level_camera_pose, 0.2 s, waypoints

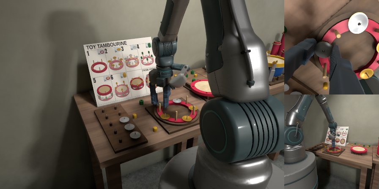R 90 452 750, 4 100 -2, 88 -5 -47, 34. Camera 491, -1 48 88, 100 1 0
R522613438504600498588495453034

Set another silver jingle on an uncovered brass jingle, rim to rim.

R522614437504600498588495453030
